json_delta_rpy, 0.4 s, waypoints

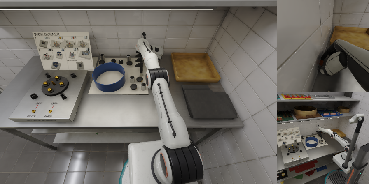R 974 -110 22, 59 -8 -80, -11 -99 2, 15, tips 21 41 177, 22 91 178, 8 62 105, -14 57 94, -30 56 85. Base. Camera 15 150 711, 60 -6 -80, -10 -100 0

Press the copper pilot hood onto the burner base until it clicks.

{"arm": {"position": {"x": -0.4, "y": -1.9, "z": -6.3}, "rotation": {"roll": -0.5, "pitch": 0.2, "yaw": -0.4}, "grip": 0.00, "thumb": {"thumb_x": 4.2, "thumb_y": 37.0, "thumb_z": -12.5}, "index": {"index_x": 5.4, "index_y": -33.4, "index_z": -13.1}, "middle": {"middle_x": 0.4, "middle_y": 0.1, "middle_z": -8.1}, "ring": {"ring_x": 0.1, "ring_y": 0.4, "ring_z": -6.7}, "little": {"little_x": 0.7, "little_y": 1.1, "little_z": -6.2}}, "base": {"forward": 0.1, "left": 0.0, "turn_left": 0.0}}
